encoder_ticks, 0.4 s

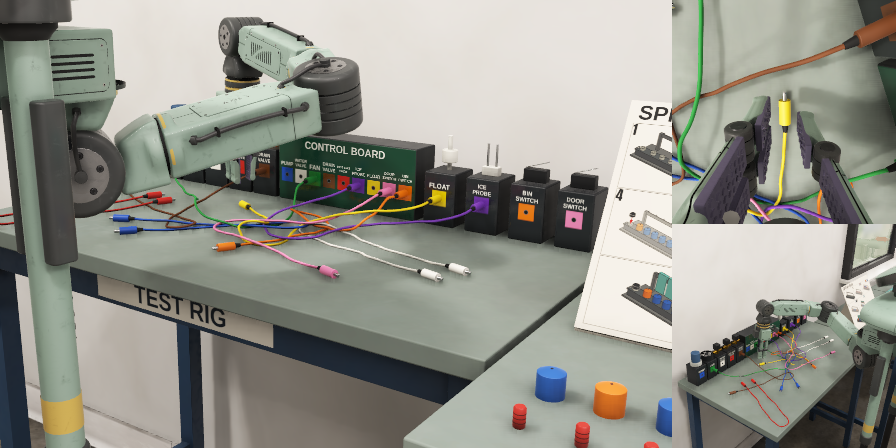R joints 27 101 -79 98 102 -95 2, 695 217 71, 3 6 -100, 95 -33 0, 21. Torso joints 618. Base. Camera -339 -953 394, 72 65 -26, 67 -74 1
2354,3195,1151,3167,3210,964,2076,21,618,0,0,2048

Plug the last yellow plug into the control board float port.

2372,3180,1148,3189,3199,968,2070,21,618,0,0,2048
